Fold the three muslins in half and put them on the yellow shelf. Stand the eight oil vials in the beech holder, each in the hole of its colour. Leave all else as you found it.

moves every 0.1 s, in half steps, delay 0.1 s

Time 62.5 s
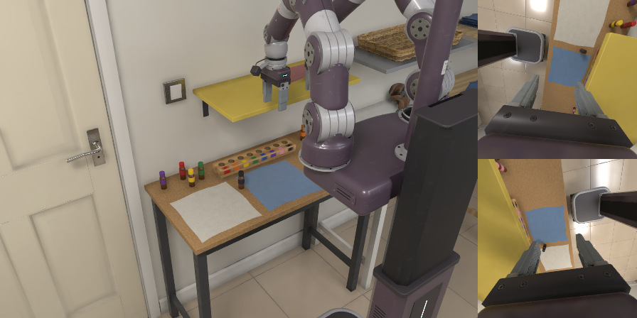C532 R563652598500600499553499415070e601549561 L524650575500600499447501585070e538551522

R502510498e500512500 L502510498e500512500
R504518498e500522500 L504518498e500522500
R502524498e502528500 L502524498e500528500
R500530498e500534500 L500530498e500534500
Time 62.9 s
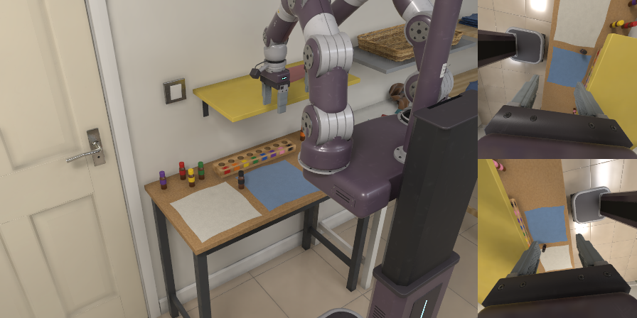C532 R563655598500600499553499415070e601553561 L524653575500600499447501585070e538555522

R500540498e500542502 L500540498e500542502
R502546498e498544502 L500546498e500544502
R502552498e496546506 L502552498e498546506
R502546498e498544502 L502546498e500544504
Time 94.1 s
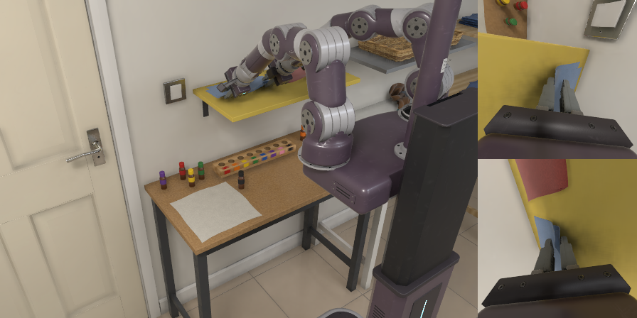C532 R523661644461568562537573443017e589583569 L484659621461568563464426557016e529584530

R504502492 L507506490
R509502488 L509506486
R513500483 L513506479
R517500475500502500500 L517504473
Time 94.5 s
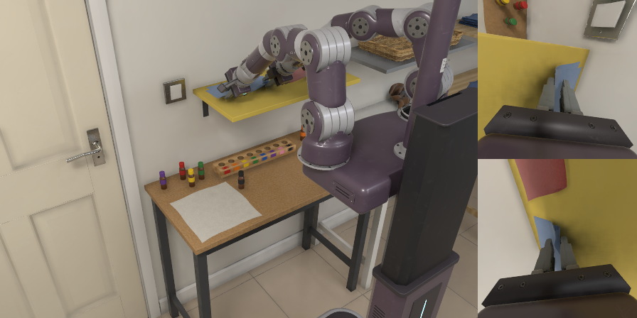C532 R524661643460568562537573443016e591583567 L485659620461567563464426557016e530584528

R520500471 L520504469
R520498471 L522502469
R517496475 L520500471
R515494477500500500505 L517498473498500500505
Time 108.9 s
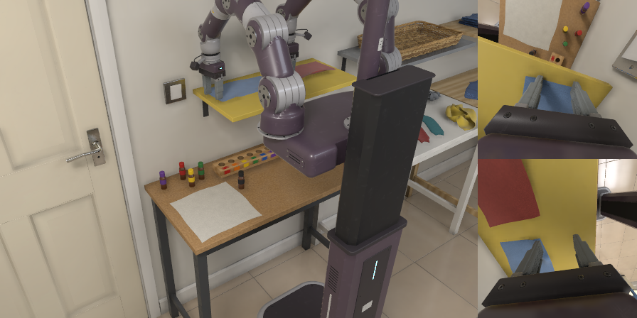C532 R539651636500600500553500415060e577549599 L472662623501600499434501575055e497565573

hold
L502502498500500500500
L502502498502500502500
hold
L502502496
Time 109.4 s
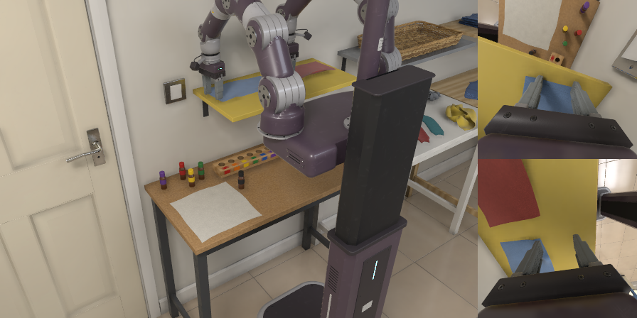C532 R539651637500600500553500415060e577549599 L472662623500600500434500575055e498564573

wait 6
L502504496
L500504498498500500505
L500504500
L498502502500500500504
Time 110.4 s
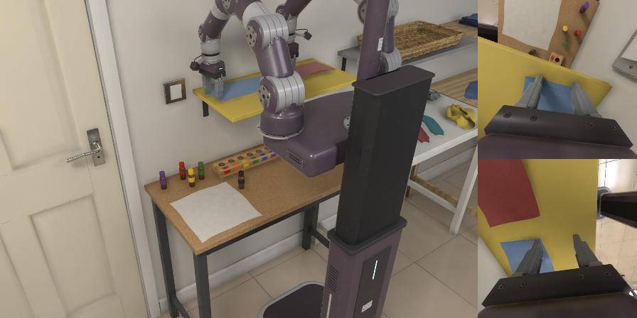C532 R539651636500600500553500415060e577549599 L472662623500600500434501575060e498565573

hold
L496504502500500500505
L496504502
L498502502498500500505
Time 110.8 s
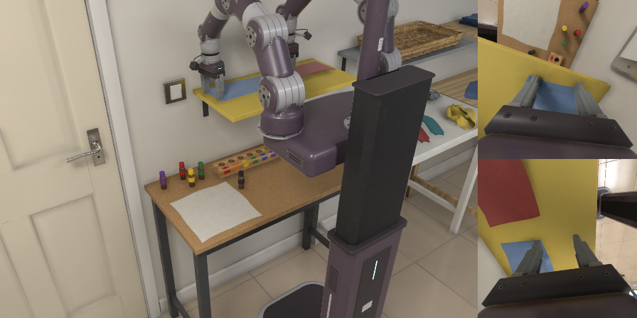C532 R539651637500600500553500415060e577549599 L471662624500600500434500575069e497565574

L498502502
L498504502500500500504
L498504502
L498502500500500498505
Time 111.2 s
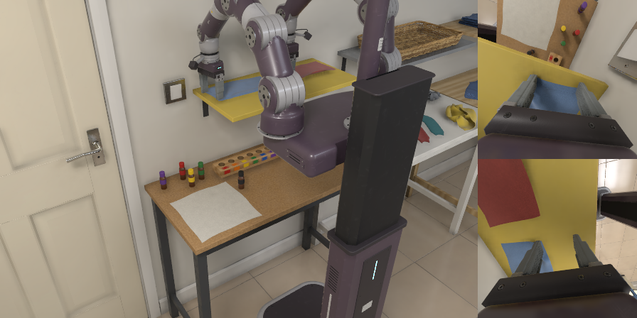C532 R539651637500600500553500415060e577549599 L471662625500600500434500575077e497566574

L496502502
hold
hold
hold
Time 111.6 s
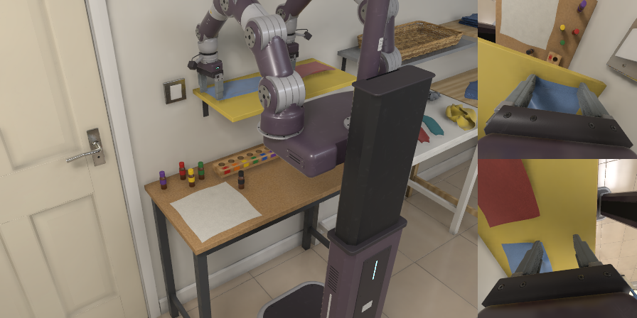C532 R539651637500600500553500415060e577549599 L470662625501600500434500575082e496566574

hold
L500494498
L502490496498500500497
L502482494
L507474490500502500497
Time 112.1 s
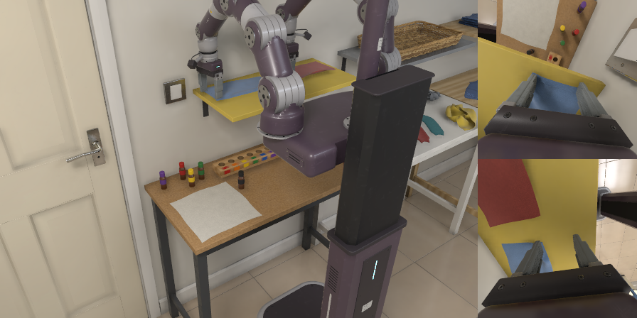C532 R539651637500600500553500415060e577549599 L470660625501600499434501575079e497565574

L511472487
L513474481500504502496
L515480477500506502500
L517484475500508500500
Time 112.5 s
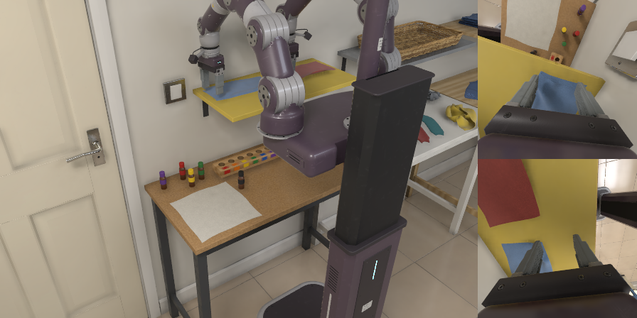C532 R539651636500600500553500415060e577549599 L473655621500600500436500577072e499560570

L515488477498508500500
L511492483498506500500
L507496490
L502498496500500500503
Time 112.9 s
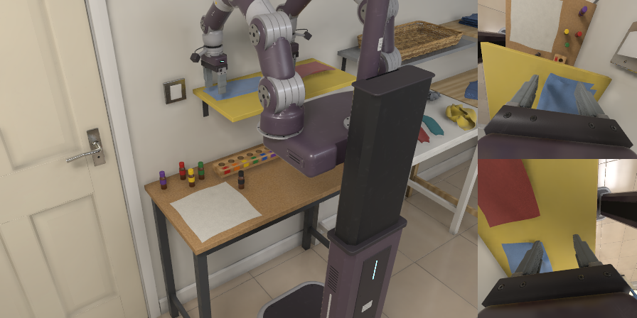C532 R539651637500600500553500415060e577549599 L475654618500600499440500580072e501558567

hold
L502498498500500500495
hold
hold
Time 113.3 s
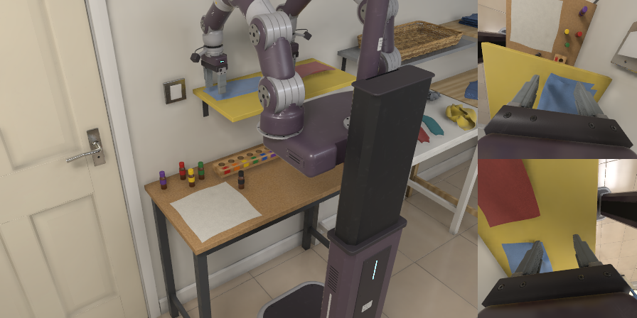C532 R539651637500600500553500415060e577549599 L475654618500600499439500580070e501558567

hold
B499502500
B494508500
B488518500
B482527500
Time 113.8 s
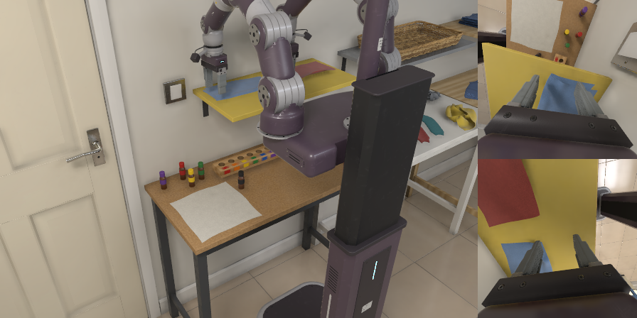C532 R539652635500600499553500415060e575548595 L474654617500600499439501580070e499558563

B477535500
B472543500
B468549500
B466552500
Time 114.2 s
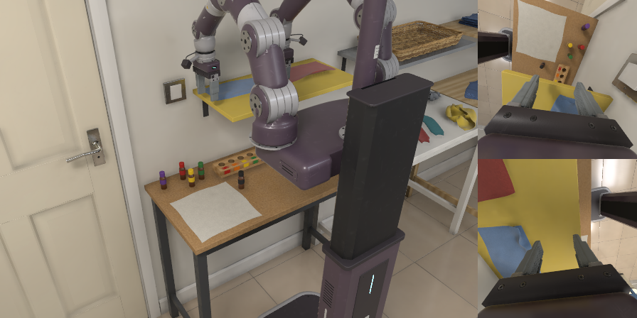C532 R530651616500600500553500415060e566548575 L466654597500600499439500580070e491558543

B464555500
B464555500
B464554500
B465552500
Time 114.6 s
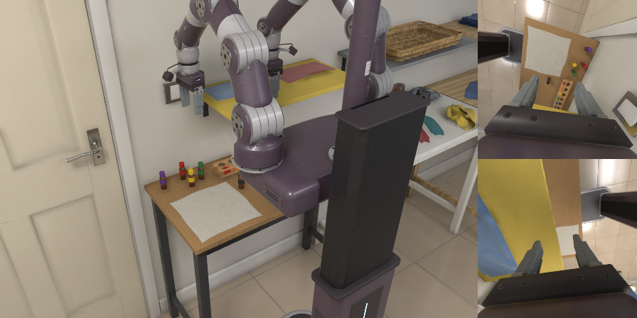C532 R518651590500600500553500415060e555549550 L454654572500600499439500580070e479558518

B468548500
B472542500
L504500504 B476536500
B482527500
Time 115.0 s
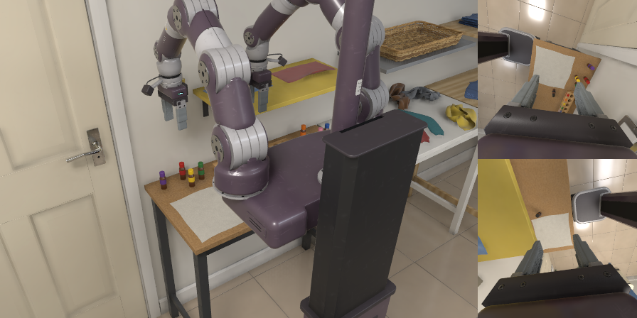C532 R508651568500600500553500415060e545549529 L444654549500600500439500580070e469558497

B488519500
B494509500
hold
hold
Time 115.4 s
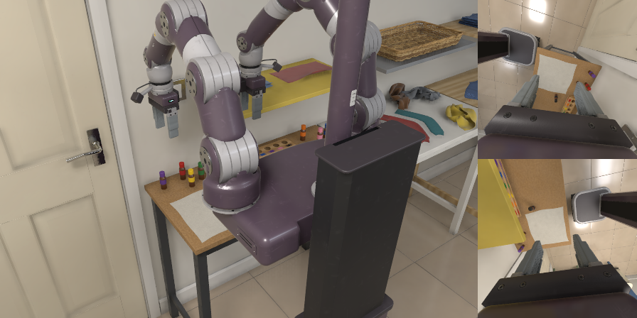C532 R505651561500600500553500415060e543549524 L440654542500600500439500580070e467558492

hold
hold
hold
hold
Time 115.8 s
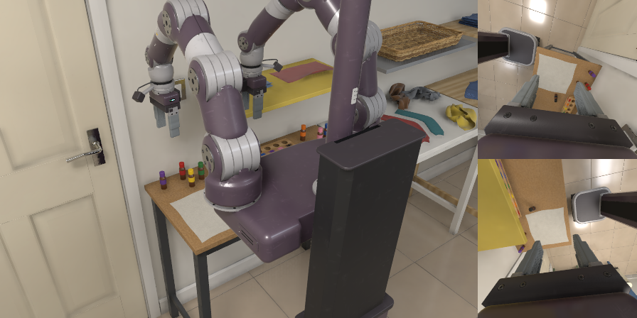C532 R505651562500600500553500415060e543549524 L441654543500600499439500580070e467558492

hold
hold
hold
R502502498 L502500498
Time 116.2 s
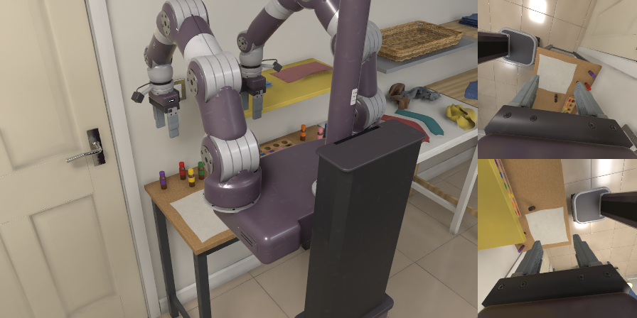C532 R505651561500600500553500415060e543549524 L441654543500600499439500580070e467558492

R502506496e500508500 L502506496e500510500
R502514496e500518500 L502514496e500518500
R500522498e500526500 L500522498e500526502
R500530500e500532502 L500530500e498532502
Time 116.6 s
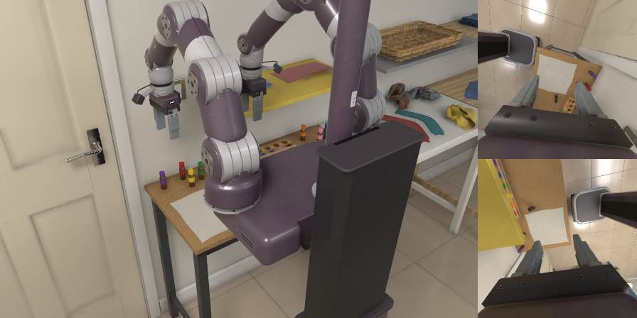C532 R505654561500600500553500415060e543552524 L441656543500600499439500580070e467561492

R502536500e498538502 L502536500e500538502
R502542498e498542502 L502544498e500542502
R502548498e496544504 L502548498e498546504
R502548498e496544504 L502546498e498546504
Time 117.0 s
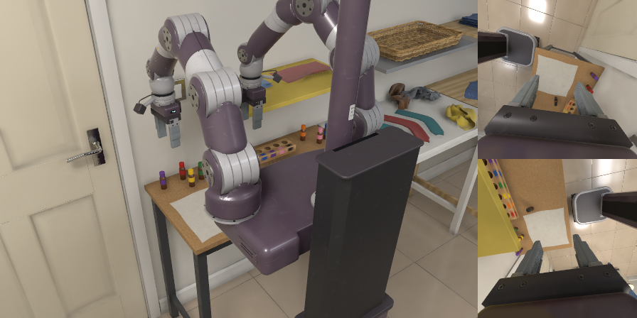C532 R505663561500600500553500415060e542561524 L441666543500600499439500580070e467570492

R500540498e498542502 L500540498e500542502
R500536498e500540500 L500536498e500540500
R502536498e500540500 L502538498e500540500
R502538498e500542500 L502538498e500542502
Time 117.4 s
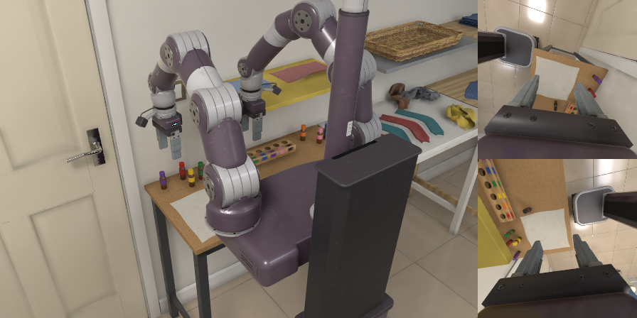C532 R505672561500600500553500415060e542570524 L441675543500600499439500580070e467579492

R502542498e498544502 L502542498e500544502
R500540498e500542500 L502538498e500542500
R500540498e500542500 L500538498e500542500
R502542498e500544502 L500542498e498544502
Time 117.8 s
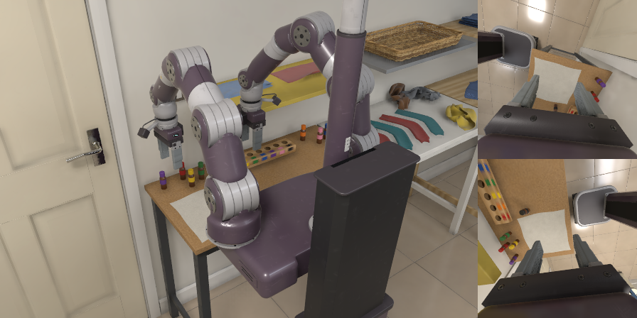C532 R505682561500600500553500415060e542579524 L441684543500600499439500580070e467588492

R502540498e500542502 L502540498e500542502
R502536498e500540500 L502538498e500540500
R502536498e500540500 L502536498e500540500
R502540498e498542502 L502540498e500542502
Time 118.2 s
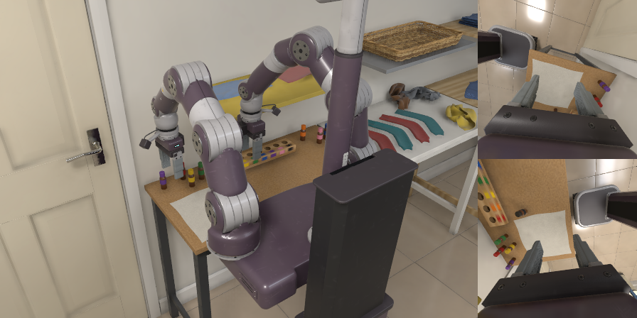C532 R505691561500600500553500415060e542588524 L441693543500600499439500580070e467597492

R500540500e498542502 L502540498e500542502
R500538500e500542502 L500538498e500542500
R502540498e500542500 L500540498e500542500
R502540498e500540500 L502538498e500542500
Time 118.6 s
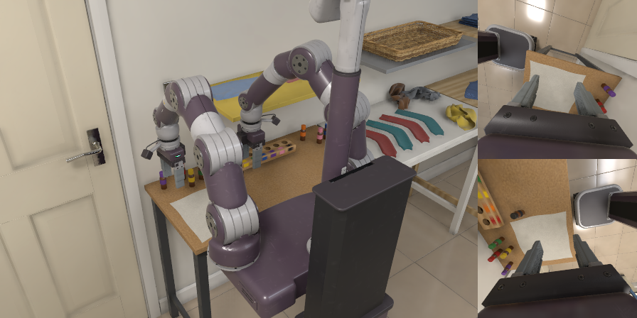C532 R505699561500600500553500415060e542597524 L441702543500600499439500580070e467606492

R502540498e498542502 L502540498e500544502
R500536498e500540500 L500536500e500540502
R500538498e500542500 L500538498e498540502
R502538498e500542500 L502538498e500542500
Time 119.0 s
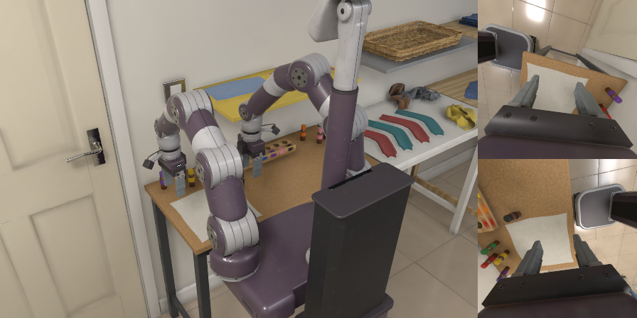C532 R505708561500600500553500415060e542606524 L441711543500600499439500580070e467615492

R502542498e498542502 L502542498e500544500
R502540498e498542502 L502540498e500542502
R500540498e498542502 L500540498e498542502
R500538500e500540500 L500538500e500540502
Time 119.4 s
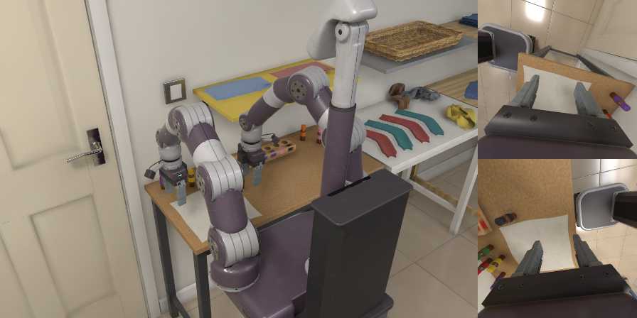C532 R505717561500600500553500415060e542615524 L441720543500600499439500580070e467624492

R502538498e500542502 L502538498e500542502
R502538498e500540500 L502538498e500542500
R502538498e500542500 L502538498e500542500
R500534500e500540500 L500534498e500540500
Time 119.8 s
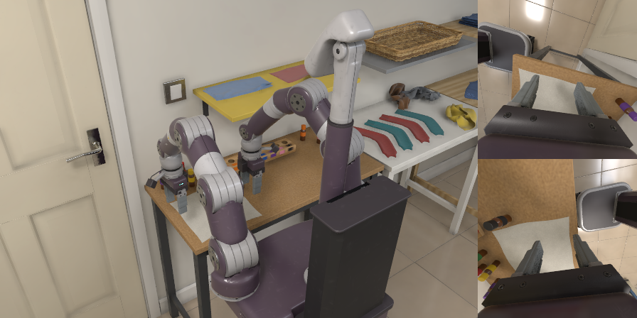C532 R505726561500600500553500415060e542624524 L441729543500600499439500580070e467633492

R500528500e502536498 L500528498e500536498
R500520498e502528498 L500518500e502528498
R502512498e502516498 L502510500e500518500
R502504498 L502504498
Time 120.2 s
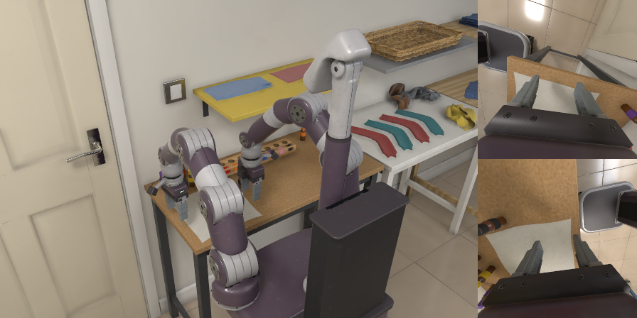C532 R505732561500600500553500415060e543629524 L441734543500600499439500580070e467639492

hold
hold
hold
R500506500 L506502502
R496512504500500500497 L510506509500502500496
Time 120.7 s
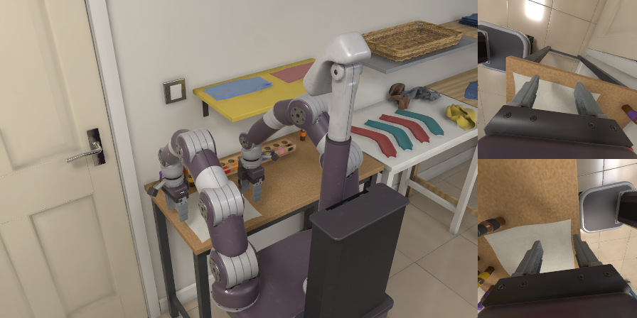C532 R505732561500600500553500415060e543630524 L441735543500600499439500580070e467639492

R491522510500500500507 L517510515
R487530515 L523514519502504500496
R483534521500498500500 L527518521
R479532523500498500496 L527520523502504500496
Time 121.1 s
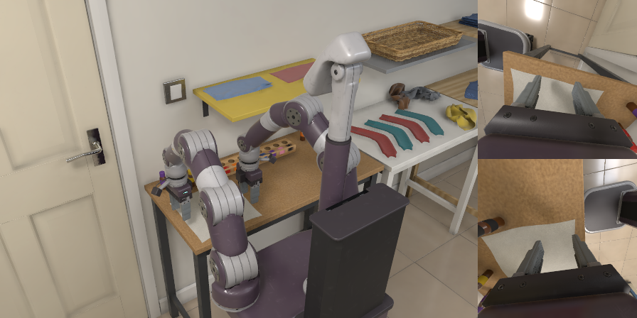C532 R503738564500600499553499415057e538634529 L445738546500600500441500581062e469641495

R477530527 L525520521500506500500
R476526529 L521518521500506500497
R474522531 L519518519502506500500
R474520533 L517518517502504500500
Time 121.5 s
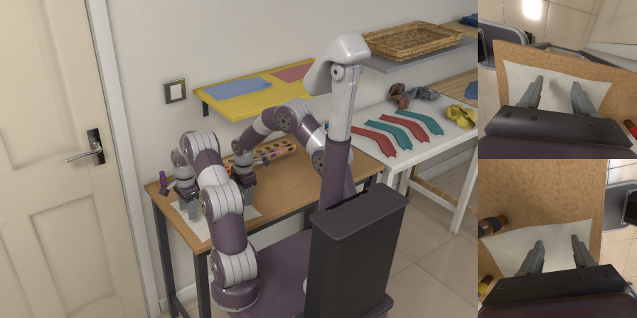C532 R498745570501600499554499416053e533641535 L450742551500600500444500583055e470644499

R476518531 L513518513500504500500
R478516529 L509516510
R485512521 L506512504
R493508512 L502508502502500500503
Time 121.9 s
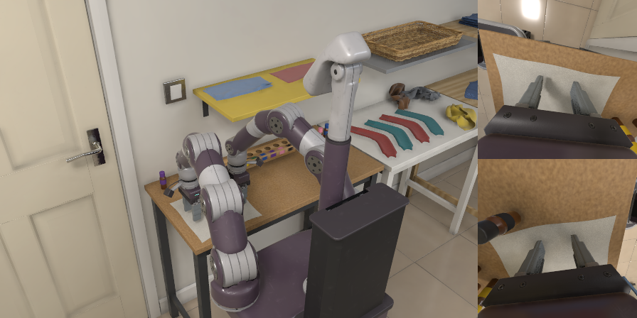C532 R493749577501600499554499416053e529646540 L452746554500600500447500584055e471647502

R498504504
L502498498500500500495
hold
hold
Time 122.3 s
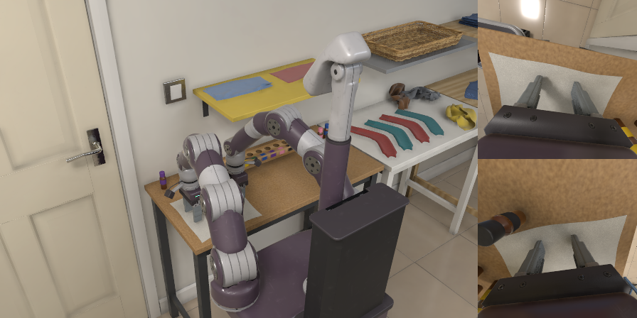C532 R492750578501600499554499416053e529647540 L453747555500600500447500585053e471647502

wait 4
R502500498
R502504498
R500506498
R500506498
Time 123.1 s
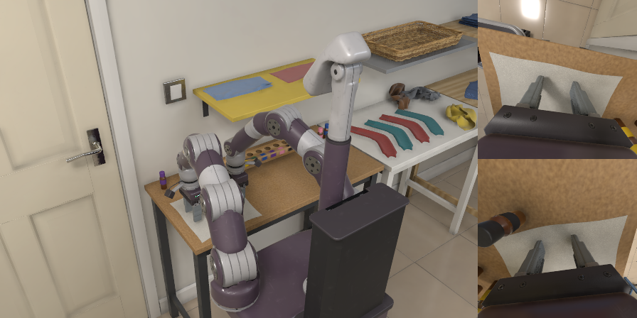C532 R492751578500600499554499416053e528648540 L453747555500600500447500585053e471647502

R500506498
R502506498
hold
hold
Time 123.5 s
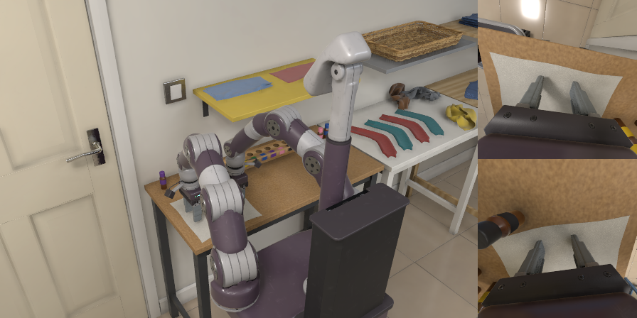C532 R492751578501600499554499416053e528648540 L453747554500600500447500585053e471647502

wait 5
R502504498
hold
R502504498500500500495
hold
hold
hold
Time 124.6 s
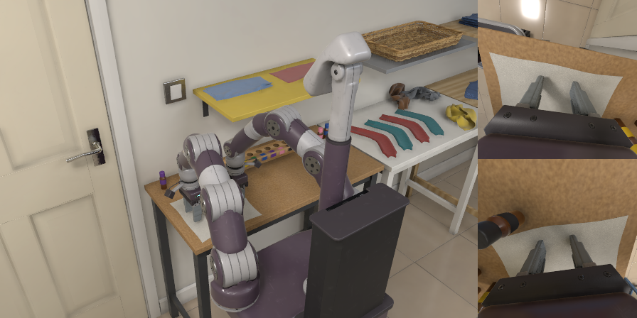C532 R492751578501600499554499416048e528648540 L453747554500600500447500585053e471648502

R500504498498500500495
hold
R502504498500500500500
hold
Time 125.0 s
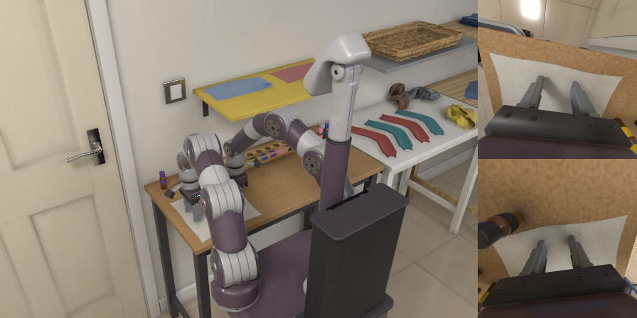C532 R492751578501600499554499416043e528648541 L453747555500600500447500585053e471648502

R502504498500500500495
hold
hold
hold
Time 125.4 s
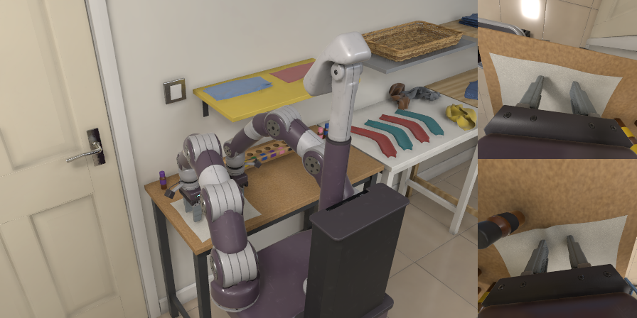C532 R492751578501600500554499416039e528648540 L453747555500600500447500584053e471648502

R502504498498500500495
hold
R502504498500500500500
hold
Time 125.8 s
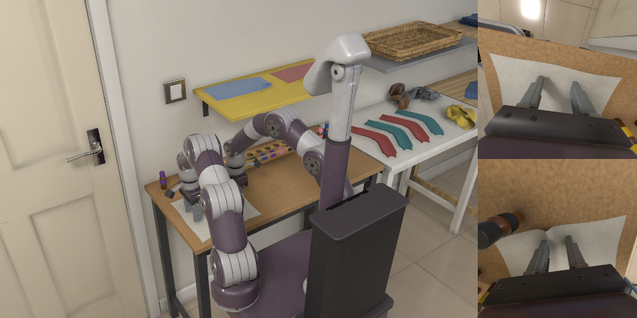C532 R492751578501600499554499416034e528648541 L453747555500600500447500585053e471648502

R502506498500500500495
R502504498
hold
hold
R502504498500500500494
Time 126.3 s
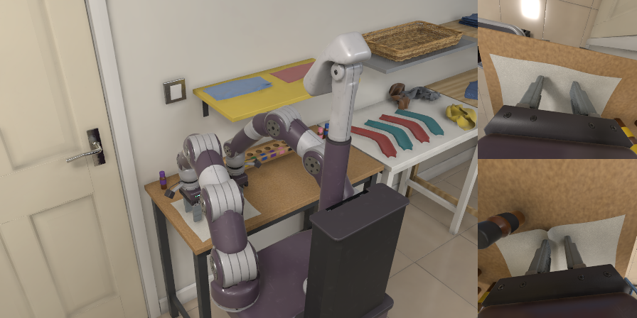C532 R492751578501600499554499416030e528648540 L453747555500600500447500585053e471648502

hold
hold
hold
R502504498498500500495
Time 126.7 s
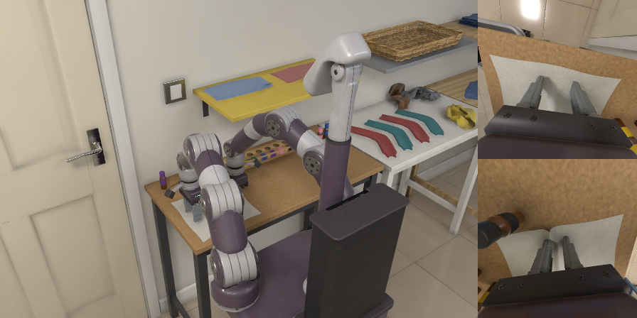C532 R492751578501600500554499416024e528648540 L453747555500600500447500585053e471648502

hold
hold
R502506498
R502506498500500500495
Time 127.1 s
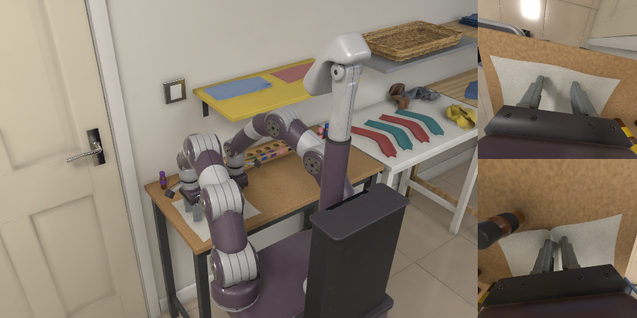C532 R492751578501600499554499416019e528648541 L453747554500600500447500585053e471648502

R502504498
hold
hold
R502504496500500500495
hold
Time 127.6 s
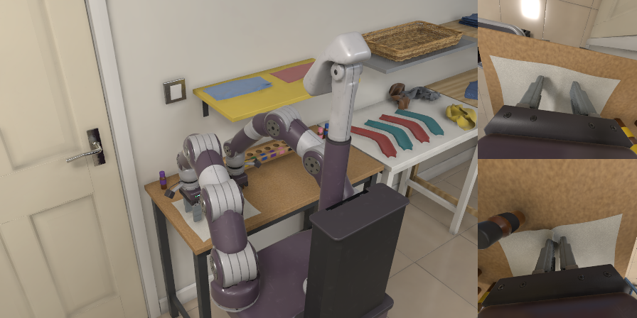C532 R492751579501600499554499416010e528648540 L453747555500600500447500585053e471648502

hold
hold
R502506498498500500497
hold
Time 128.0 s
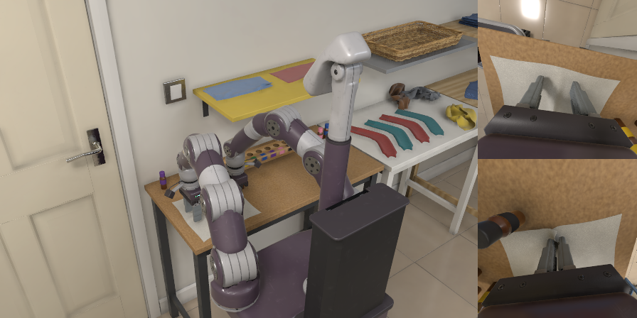C532 R492751578501600500554499416004e528648541 L453747555500600500447500585053e471647502

R502504498
hold
R502504498500500500495
hold
